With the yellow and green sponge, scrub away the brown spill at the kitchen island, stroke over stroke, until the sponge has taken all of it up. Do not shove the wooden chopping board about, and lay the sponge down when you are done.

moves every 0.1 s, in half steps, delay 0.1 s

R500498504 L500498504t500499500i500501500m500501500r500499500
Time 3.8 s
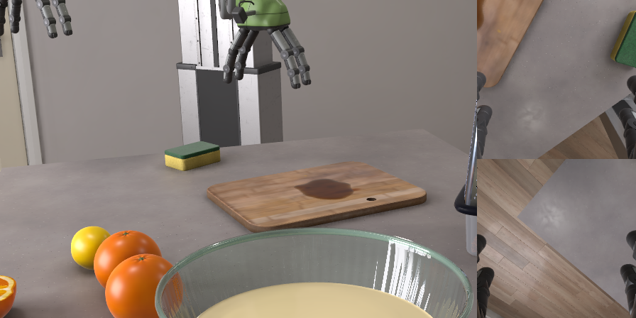C516 R403535626500600500582500442126t518426647i518574647m482574647r482426647e411489702 L511561615500600500418500558126t518574647i518426647m482426647r482574647e504526687

L497500504499508498500t500495500i500505500m500505500r500495500
L493504503496522495500i500505500m500505500r500495500
L488508503493538494500t500495500i500505500m500505500r500495500
L484512503489554492500t500497500i500504500m500504500r500496500
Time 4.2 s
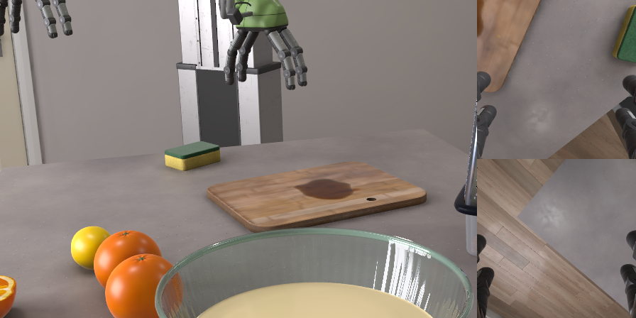C516 R403535626500600500582500442126t518426647i518574647m482574647r482426647e411489701 L509563615502600497428504569121t518569647i518432647m482432647r482568647e503528689

L482514504490562489500t500498501i500505501m500505501r500495501
L479514503491566486500t500491502i500516503m500516503r500484503
L481514502490566485500t500500501i500501500m500501500r500499500
L482514504492568484500t500495501i500508501m500508501r500492501
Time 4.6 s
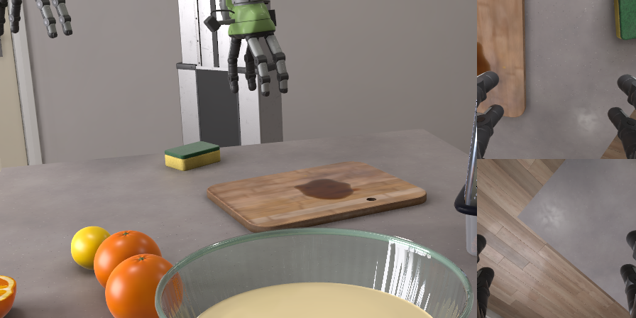C516 R403535626500600500582500442126t518426647i518574647m482574647r482426647e411489701 L506566615508599488469514594105t518563648i518442649m482442649r482558649e501534694

L481512507494566483500t500504498i500492498m500492498r500508498
L480512505495566480500t500502498
L480512505497564479500
L479510508499564479500
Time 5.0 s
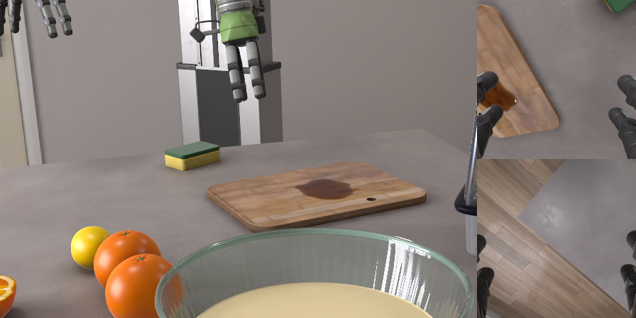C516 R403535626500600500582500442126t518426647i518574647m482574647r482426647e411489701 L502569615514597479519518597115t518566647i518435647m482435647r482565647e499538699

L480510509498564477500
L480510509500564476500
L480508509501564473500
L478508510502564472500
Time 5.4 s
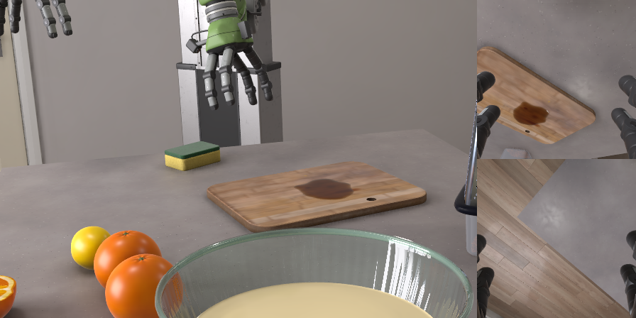C516 R403535626500600500582500442126t518426647i518574647m482574647r482426647e411489701 L498571616520594471564510576116t518566646i518434647m482434647r482566647e498540705

L479508512504562471500
L479508512505560469500
L479508512505560469500
L479506512507560468500
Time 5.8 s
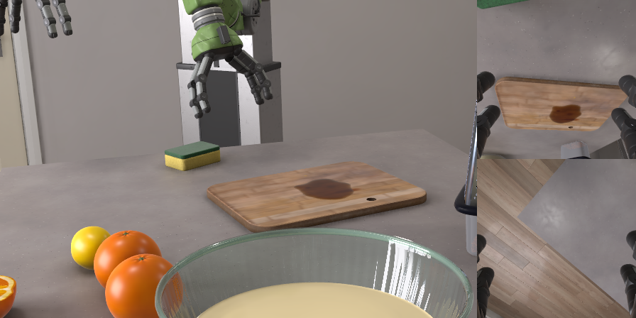C516 R403535626500600500582500442126t518426647i518574647m482574647r482426647e411489701 L494573617525590464591490540116t518566646i518434647m482434647r482566647e497541711

L478506515509558467500
L478506515509558467500
L478506515511558466500
L478506515511558464500
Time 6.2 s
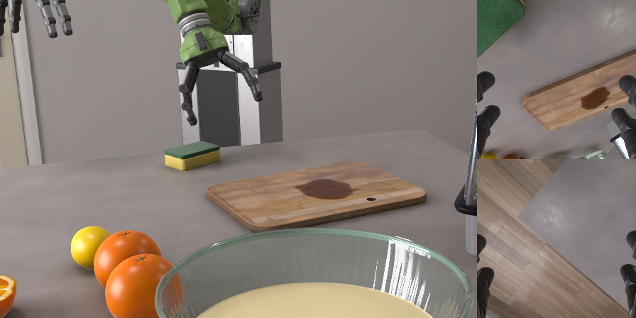C516 R403535626500600500582500442126t518426647i518574647m482574647r482426647e411489701 L490574619530586458595468501116t518566646i518434647m482434647r482566647e497541715

L499500503500500500500
L501500502
hold
L500496504500500500500
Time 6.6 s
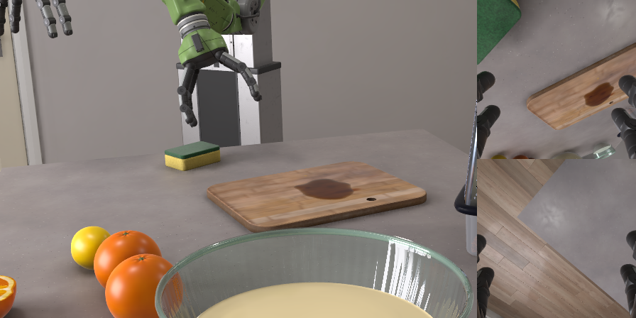C516 R403535626500600500582500442126t518426647i518574647m482574647r482426647e411489701 L490574619530586458595468501116t518566646i518434647m482434647r482566647e497541715

hold
hold
L500500504
hold
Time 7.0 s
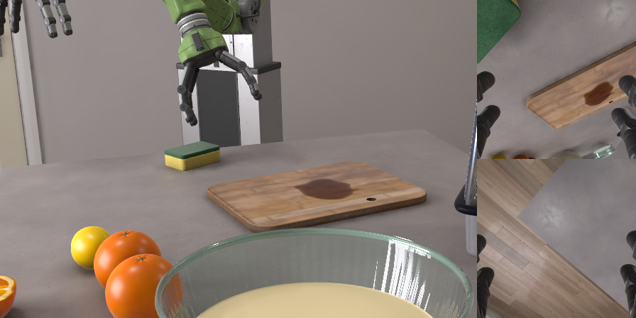C516 R403535626500600500582500442126t518426647i518574647m482574647r482426647e411489701 L490574619530586458595468501116t518566646i518434647m482434647r482566647e497541715

hold
hold
hold
hold
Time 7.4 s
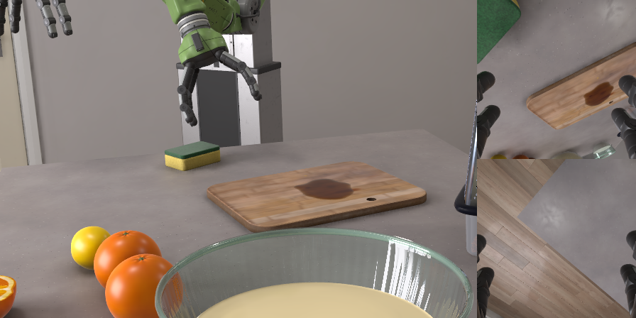C516 R403535626500600500582500442126t518426647i518574647m482574647r482426647e411489701 L490574619530586458595468501116t518566646i518434647m482434647r482566647e497541715

hold
hold
hold
hold
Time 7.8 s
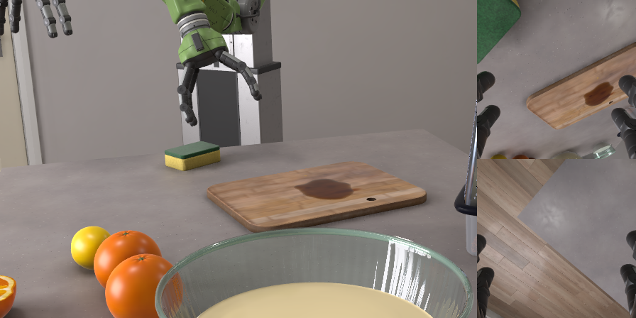C516 R403535626500600500582500442126t518426647i518574647m482574647r482426647e411489701 L490574619530586458595468501116t518566646i518434647m482434647r482566647e497541715

hold
L490500498503510492500
L480500492506524484500
L470498483509538476500
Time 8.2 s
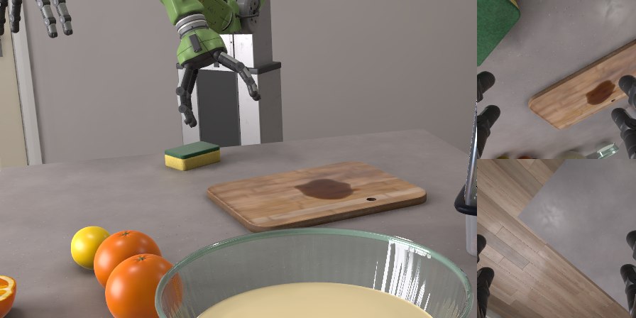C516 R403535626500600500582500442126t518426647i518574647m482574647r482426647e411489701 L488574618531585458592463493116t518566646i518434647m482434647r482566647e496540714

L465498481512546470500
L463498482515552466500
L463500487514554465500
L465502492516554464500
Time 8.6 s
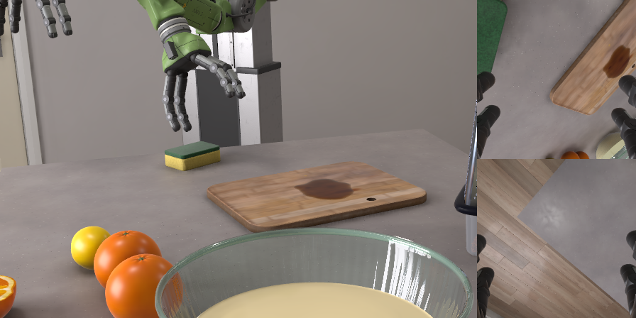C516 R403535626500600500582500442126t518426647i518574647m482574647r482426647e411489701 L480575613535582455572445457116t518566646i518434647m482434647r482566647e493538710

L466502498518552463500
L469502504518552463500
L471502509518552463500
L476504516519550460500
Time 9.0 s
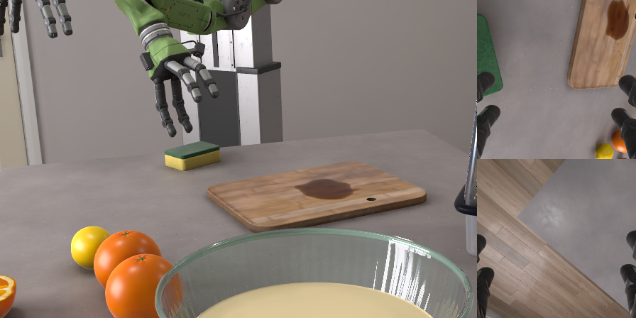C516 R403535626500600500582500442126t518426647i518574647m482574647r482426647e411489701 L474575613539578451533438428116t518566646i518434647m482434647r482566647e491537709

L477506522519550460500
L480508527521548459500
L481506531521548459500
L484508536522548458500
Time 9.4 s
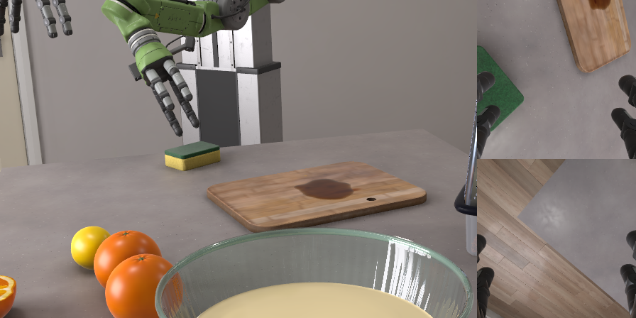C516 R403535626500600500582500442126t518426647i518574647m482574647r482426647e411489701 L470577618544573448487448416116t518566646i518434647m482434647r482566647e490538711

L487508542522546458500
L490510549524544458500
L493512554524544458500
L494512558524542458500
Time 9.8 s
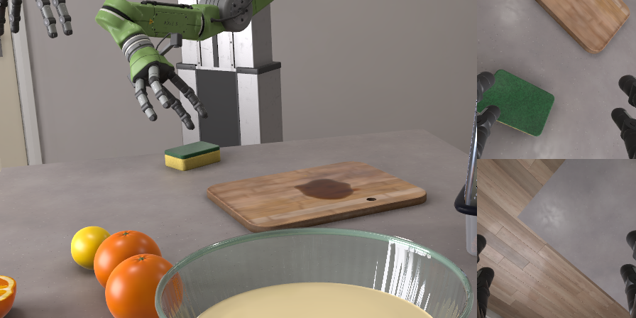C516 R403535626500600500582500442126t518426647i518574647m482574647r482426647e411489701 L467579626547569445450469419116t518566646i518434647m482434647r482566647e492539715

L496512557523538460500
L498508547519528469500
L498506534512520479500
L498502519506510490500
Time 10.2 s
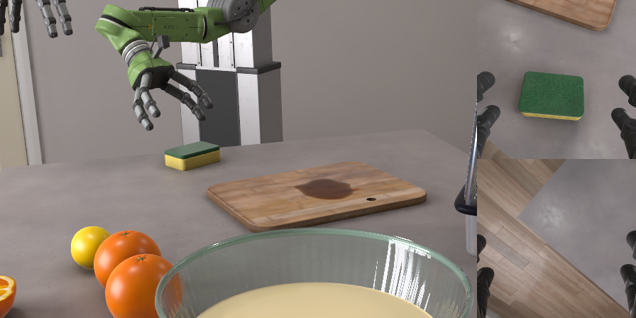C516 R403535626500600500582500442126t518426647i518574647m482574647r482426647e411489701 L467581637550564442425498433116t518566646i518434647m482434647r482566647e496540721

L499500507503502496500
hold
L501500502
L503500501t500497500i500502500m500502500r500498500
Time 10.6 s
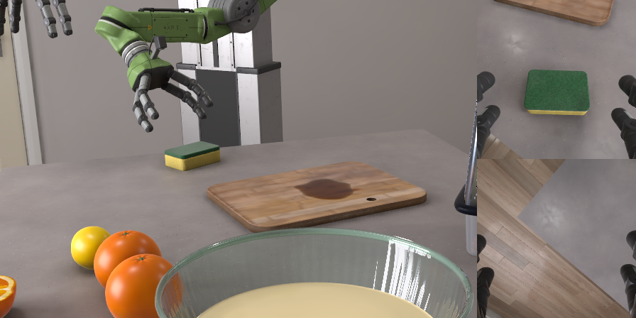C516 R403535626500600500582500442126t518426647i518574647m482574647r482426647e411489701 L467581637550564442425500434116t518566646i518434647m482434647r482566647e496540721

L511506490t500495501i500504501m500504501r500496501
L519516480500502500500t500490501i500511502m500511502r500489502
L528526467t500500501i500501500m500501500r500499500
L531532463500502500500t500496501i500507501m500507501r500493501
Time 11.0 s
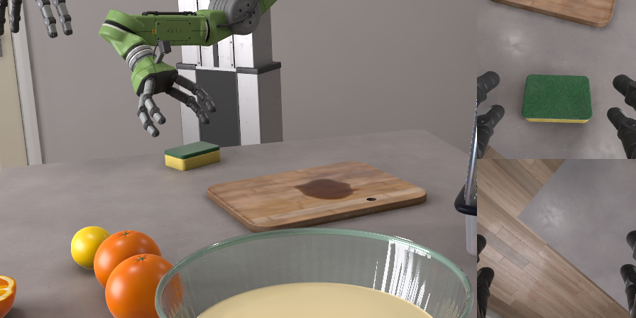C516 R403535626500600500582500442126t518426647i518574647m482574647r482426647e411489701 L471585633550564442424500435102t518559647i518441648m482441648r482559648e496542721

L524538471t500504499i500496498m500496498r500504498
L513540485498502501500t500498500i500504500m500504500r500496500
L505538496t500503499i500496499m500496499r500504499
L503532501
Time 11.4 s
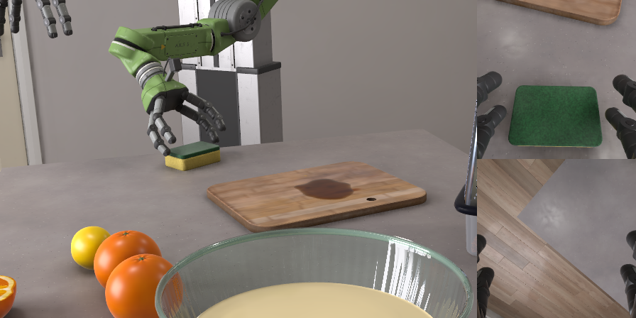C516 R403535626500600500582500442126t518426647i518574647m482574647r482426647e411489701 L474593628550564442424500435103t518560647i518441647m482441647r482559647e496546720

L500518504
L500506504
hold
hold
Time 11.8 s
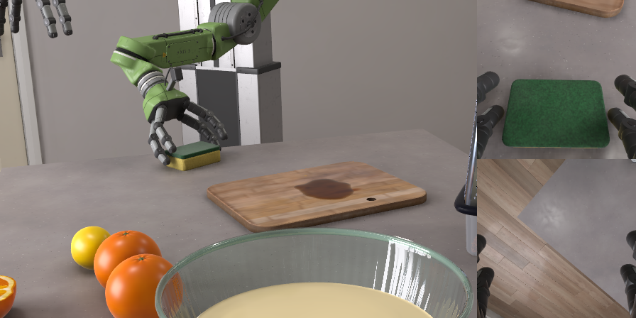C516 R403535626500600500582500442126t518426647i518574647m482574647r482426647e411489701 L474596628549564441424500435108t518562647i518438647m482438647r482562647e496547720

hold
hold
L500496504
hold
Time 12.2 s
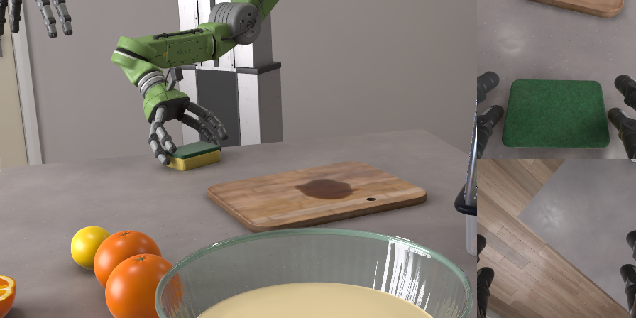C516 R403535626500600500582500442126t518426647i518574647m482574647r482426647e411489701 L474596628549564441424500435108t518562647i518438647m482438647r482562647e497547720

hold
L500498504
hold
Lt500495500i500502500m500502500r500498500
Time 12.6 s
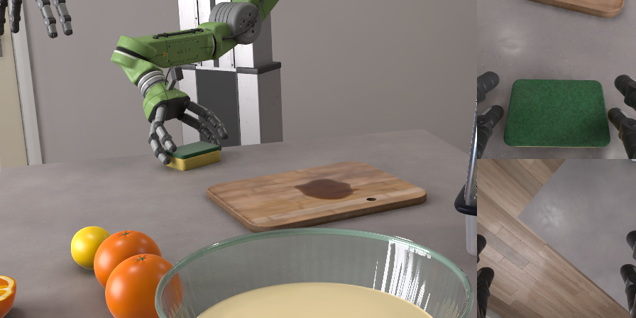C516 R403535626500600500582500442126t518426647i518574647m482574647r482426647e411489701 L474596628549564441424500436108t518562647i518438647m482438647r482562647e497547720

Lt500490500i500507500m500507500r500493500
Lt500487500i500511500m500511500r500489500
L499498503t500491500i500511500m500511500r500489500
Li500511500m500511500r500489500
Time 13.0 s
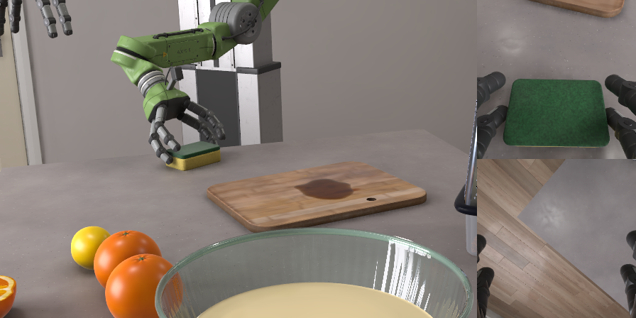C516 R403535626500600500582500442126t518426647i518574647m482574647r482426647e411489701 L474596628549564441424500435086t518550647i518448647m482447647r482553647e497547720

Lt500497500i500504500m500504500r500496500
Lt500496500i500504500m500505500r500496500
Lt500496500i500503500r500495500
Lt500500499r500495500
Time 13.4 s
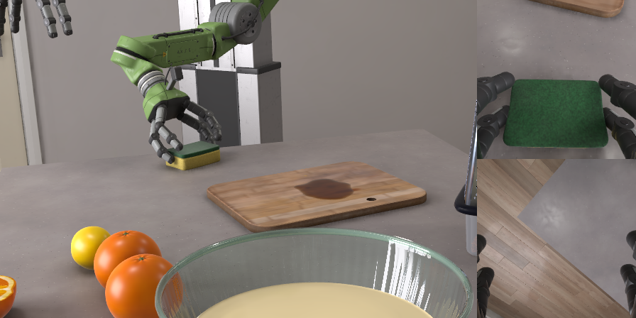C516 R403535626500600500582500442126t518426647i518574647m482574647r482426647e411489701 L474596628549564441424500435077t518546647i518453647m482449647r482551647e497547720

Lt500499500m500505500
Lt500499500r500495500
hold
Lm500505500r500495500
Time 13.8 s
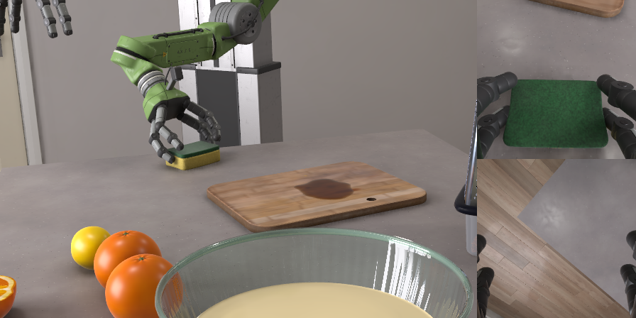C516 R403535626500600500582500442126t518426647i518574647m482574647r482426647e411489701 L474596628549564441424500435073t518544647i518455647m482450647r482550646e497547720

Lr500495500
Lm500505500
Lm500505500r500495500
Lr500499500
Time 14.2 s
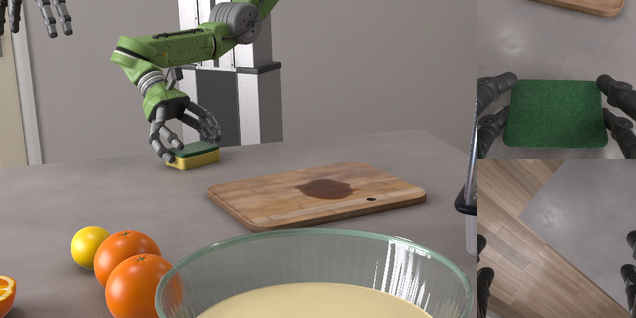C516 R403535626500600500582500442126t518426647i518574647m482574647r482426647e411489701 L474596628549564441424500435073t518544647i518455647m482451646r482549646e497547720

Lt500497500i500504500r500495501
Lt500493499i500510499m500511500r500489500
Lt500501500i500500499m500505500r500495500
L499496503t500503500i500497500r500495500
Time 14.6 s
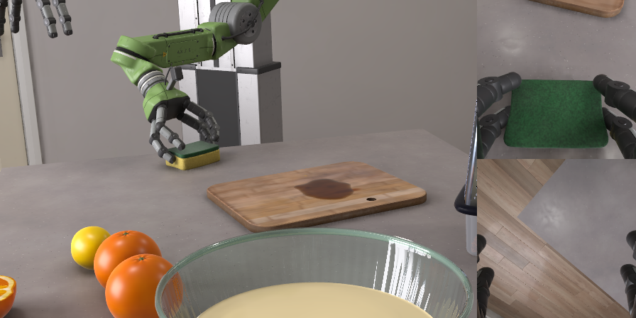C516 R403535626500600500582500442126t518426647i518574647m482574647r482426647e411489701 L474596628549564441424500435063t518540646i518461646m482453646r482547647e497547720

L500484504m500504500r500496500
L498472505t500501500m500505500r500494500
L496460506m500506500
L496454506m500507500r500493500
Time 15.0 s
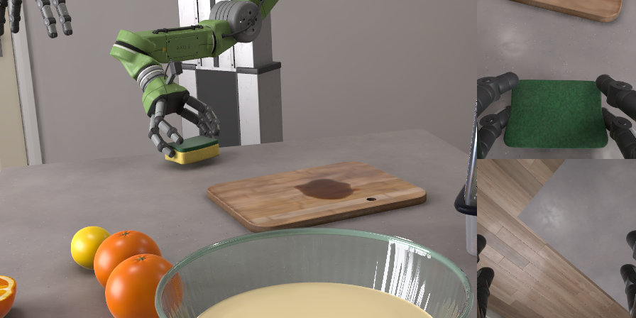C516 R403535626500600500582500442126t518426647i518574647m482574647r482426647e411489701 L474591629549564441424500436072t518544646i518456647m482452646r482548647e497545721

L496460506r500492500
L498470505m500508500r500492500
L500482504r500491500
Lm500508500
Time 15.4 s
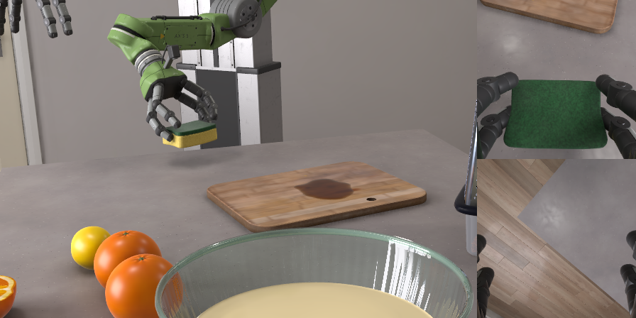C516 R403535626500600500582500442126t518426647i518574647m482574647r482426647e411489701 L473584629549564441424500436072t518544646i518456647m482454646r482546647e497543721

L499498503m500508500r500491500
Lm500509500
hold
L501498497r500492499
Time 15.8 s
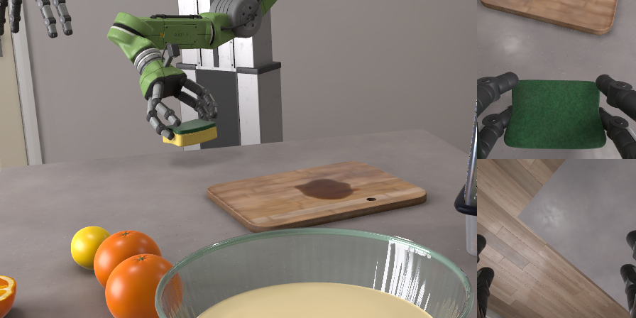C516 R403535626500600500582500442126t518426647i518574647m482574647r482426647e411489701 L473584629549564442424500435072t518544646i518456647m482455647r482545647e497543721

L507498477m500508500
L511498453m500508500
L516498426
L523498409m500508500
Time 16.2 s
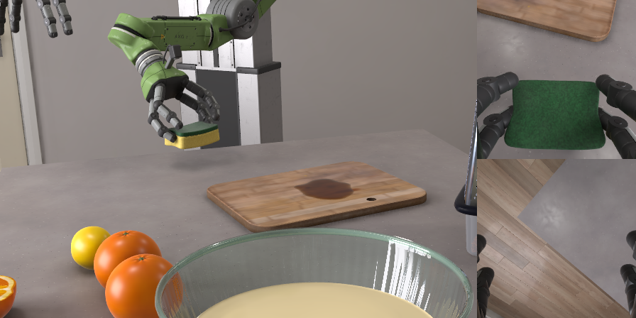C516 R403535626500600500582500442126t518426647i518574647m482574647r482426647e411489701 L476584619550564442424500435072t518544646i518456647m482456647r482543646e494544716

L533498402
L546496405
L562496415r500494500
L573494425
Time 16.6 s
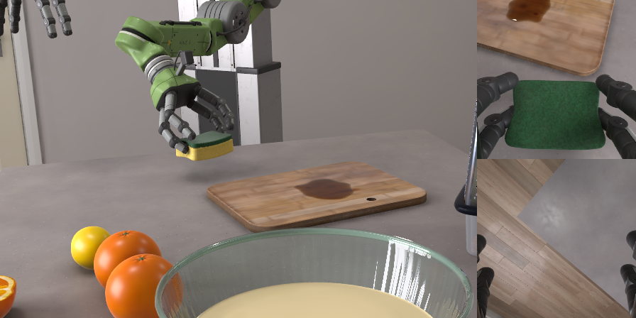C516 R403535626500600500582500442126t518426647i518574647m482574647r482426647e411489701 L485584599550565442424501435072t518544646i518456647m482456647r482543646e490545704

L581494433m500507499
L585494436
L587496436
L587496436
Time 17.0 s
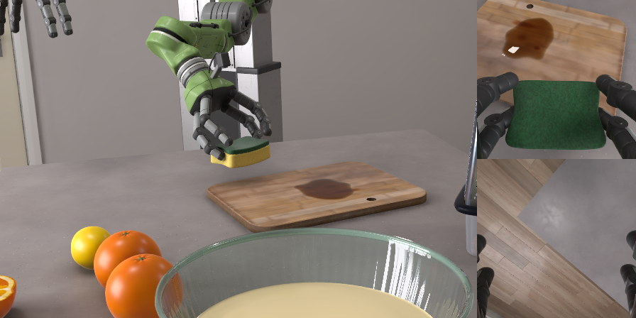C516 R403535626500600500582500442126t518426647i518574647m482574647r482426647e411489701 L503584584550565442424500435072t518544646i518456647m482457646r482544647e493544696

L582496439
L574496447
L557504462
L537514476m500506500
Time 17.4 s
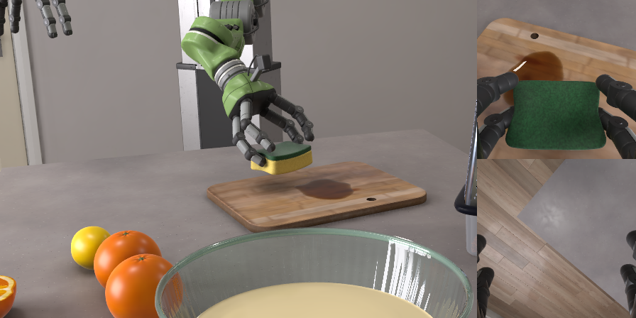C516 R403535626500600500582500442126t518426647i518574647m482574647r482426647e411489701 L518585573550565442424500435072t518544646i518456647m482457646r482544647e496543687

L519526489
L506534499
L501534502
L499528503r500494500
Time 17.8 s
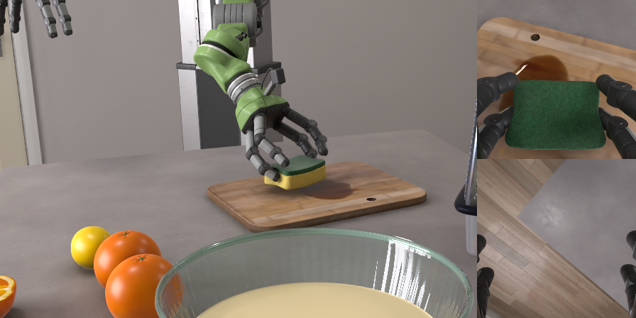C516 R403535626500600500582500442126t518426647i518574647m482574647r482426647e411489701 L521590571549564442424500435072t518544646i518456647m482456647r482544647e497544685

L500516504m500506500
hold
hold
hold
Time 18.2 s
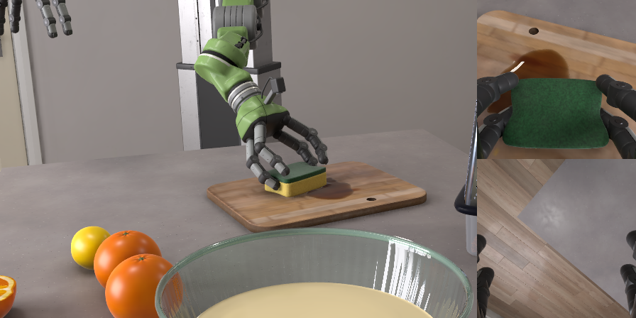C516 R403535626500600500582500442126t518426647i518574647m482574647r482426647e411489701 L521593571549564441424500435072t518544646i518456647m482456647r482544647e497546685

L502500510
L508500516
L522500527
L538498537
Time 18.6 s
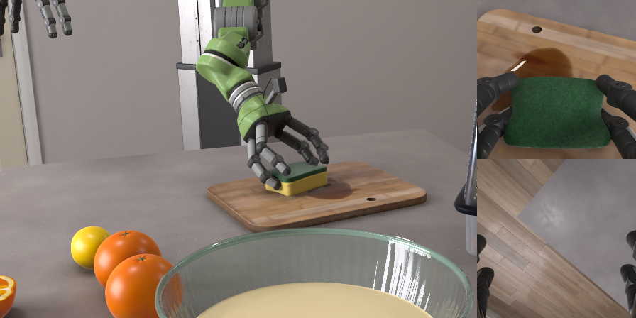C516 R403535626500600500582500442126t518426647i518574647m482574647r482426647e411489701 L523593573549564441424500436072t518544646i518456647m482456647r482545647e498546687

L547498542r500492500
L547498539
L545498521
L542500500
